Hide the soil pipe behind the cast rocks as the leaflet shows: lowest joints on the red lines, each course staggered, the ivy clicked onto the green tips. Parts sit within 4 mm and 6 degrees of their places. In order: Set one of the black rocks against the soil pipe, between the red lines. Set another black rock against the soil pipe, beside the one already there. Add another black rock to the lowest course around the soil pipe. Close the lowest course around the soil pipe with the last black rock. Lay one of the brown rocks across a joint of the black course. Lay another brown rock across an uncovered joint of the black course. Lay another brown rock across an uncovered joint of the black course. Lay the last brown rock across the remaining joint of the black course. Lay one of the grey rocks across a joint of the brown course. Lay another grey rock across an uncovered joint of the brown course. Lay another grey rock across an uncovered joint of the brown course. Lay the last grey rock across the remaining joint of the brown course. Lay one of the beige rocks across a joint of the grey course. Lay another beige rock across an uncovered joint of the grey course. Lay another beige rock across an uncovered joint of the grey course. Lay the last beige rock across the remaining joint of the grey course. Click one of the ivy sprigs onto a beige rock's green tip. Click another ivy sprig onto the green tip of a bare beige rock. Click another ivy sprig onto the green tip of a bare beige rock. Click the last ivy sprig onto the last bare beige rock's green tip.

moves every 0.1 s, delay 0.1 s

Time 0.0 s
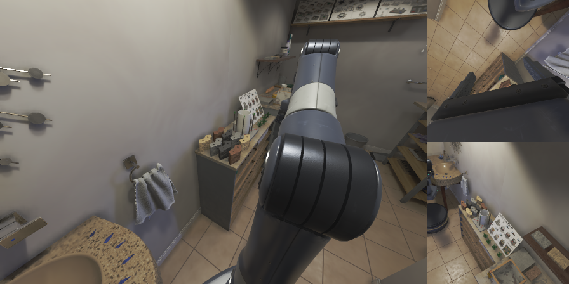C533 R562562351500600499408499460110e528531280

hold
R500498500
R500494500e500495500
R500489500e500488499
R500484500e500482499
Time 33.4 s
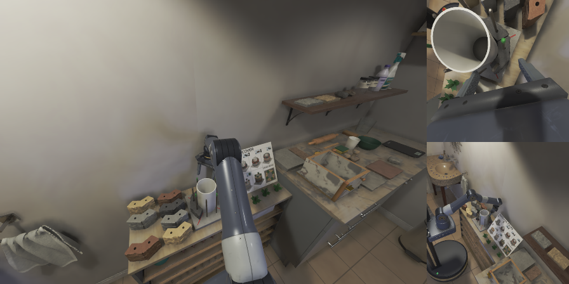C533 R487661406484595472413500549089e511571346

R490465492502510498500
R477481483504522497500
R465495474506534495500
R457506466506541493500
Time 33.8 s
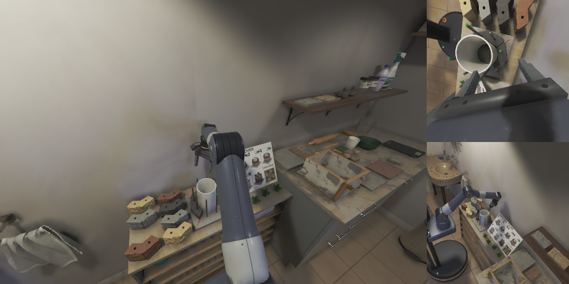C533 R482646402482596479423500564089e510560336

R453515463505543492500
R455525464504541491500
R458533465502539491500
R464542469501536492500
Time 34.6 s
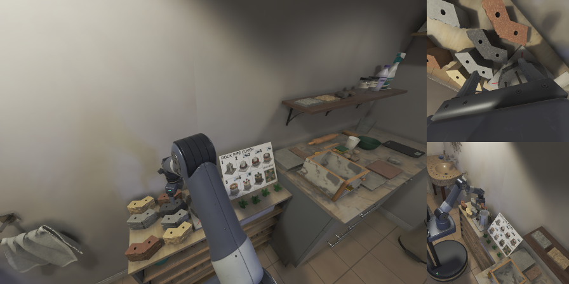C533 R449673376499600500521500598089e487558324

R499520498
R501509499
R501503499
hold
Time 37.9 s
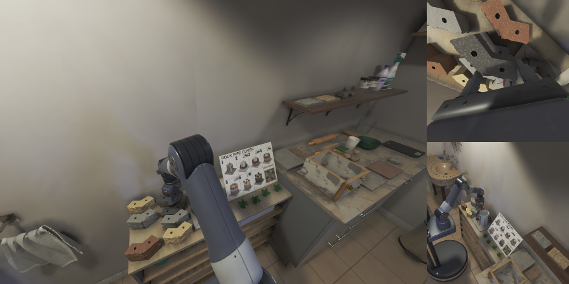C533 R447666375500600500528500596078e488555321

R533456496
R551475494
R564488493
R570497492
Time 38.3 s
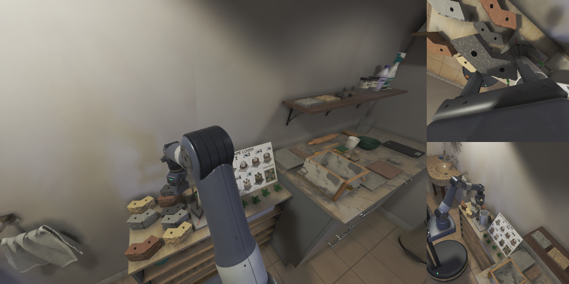C533 R461648373500600500528500596078e499544312

R571498492
R567498492
R560499493
R546499495
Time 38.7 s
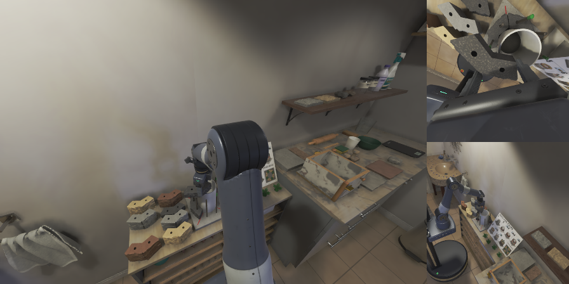C533 R490647370500600500528500596078e513538305

R527499497
R513500498
R504501500
hold
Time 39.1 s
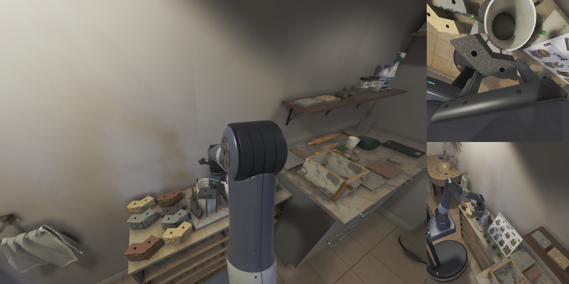C533 R504648369500600500528500596078e518537303

hold
R500499499
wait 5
R500499500
hold
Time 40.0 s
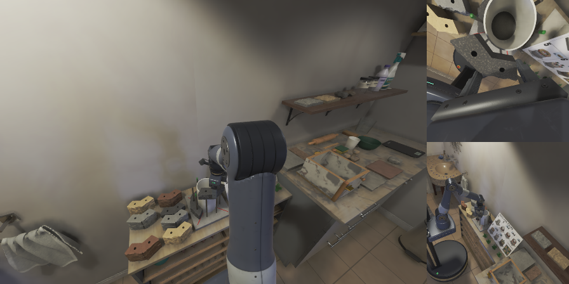C533 R504648369500600500528500596078e518537303

hold
hold
R500502499
R501506500
R501510500
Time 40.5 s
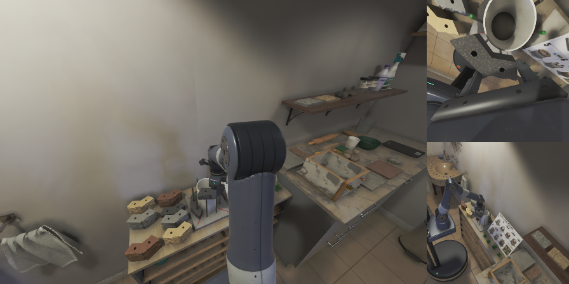C533 R504649369500600500528500596078e517537304

R501512499
R500513499
R500515499
R500516498
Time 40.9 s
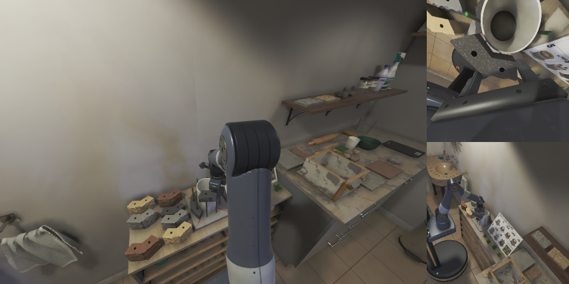C533 R504655369500600500528500596078e517539307

R501517498500500502500
R501518497502499507500
R501518497503498513500
R501518497504498515500
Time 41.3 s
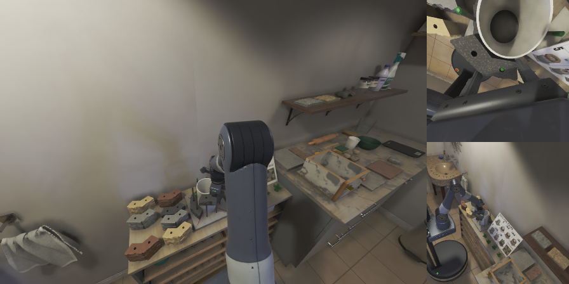C533 R504663369496600502528500596078e517541312

R501518496503498515500
R502518496503498515500
R502519496503498516500
R503519495503498515500
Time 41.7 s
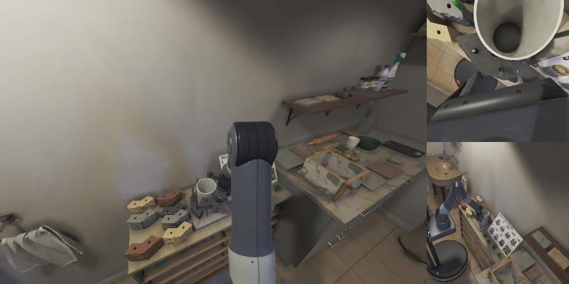C533 R504671370472596508525499597077e522544318

R503519495502498513500
R503523495500498506500
R503526495499499498500
R503527494498500496500
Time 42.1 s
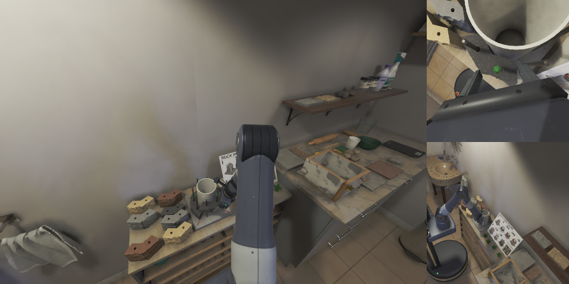C533 R504680370456589511522499597077e528551327

R503526494
R503522494
R503518494
R503513494
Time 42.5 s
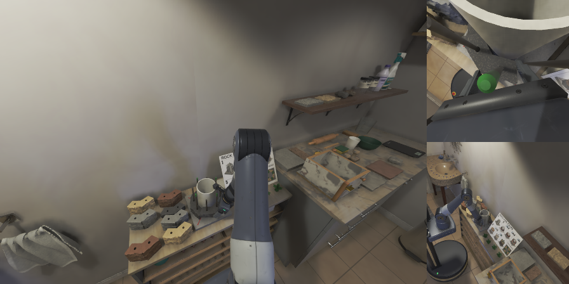C533 R504691370458590511523499597077e528558335

R503508494
R503504494
hold
hold
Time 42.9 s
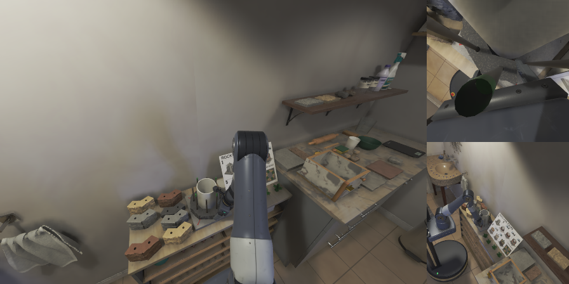C533 R504695370458590511523499597077e528561338

R502501496498500499514
R501500498498500499508
R500499499
hold
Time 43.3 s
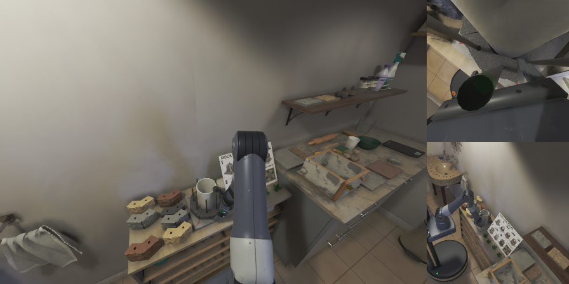C533 R504695370459591510523500597085e528561339

hold
hold
hold
R500499500
hold
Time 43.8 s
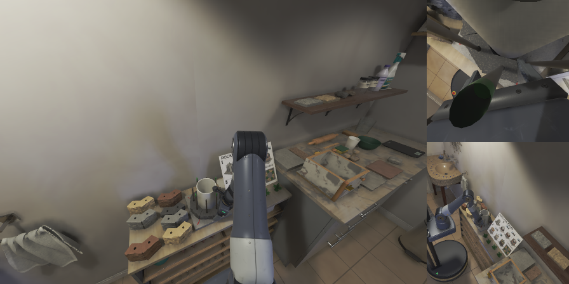C533 R504696370459591509523500597085e527561339

hold
hold
R501491499
R501479499
R500463500
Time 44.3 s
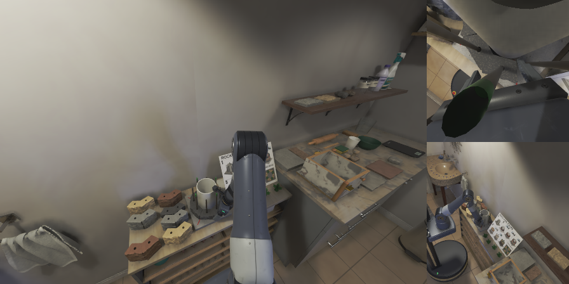C533 R504694370459591509523500597085e527560337

R499450500
R500443499
R500439499
R500440499500500501500
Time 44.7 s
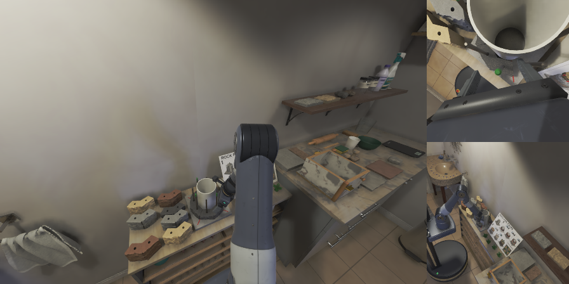C533 R504674370459591510523500597085e526547322

R499442499500499501500
R497454499500494500500
R494468499500487499500
R487485498500474498500
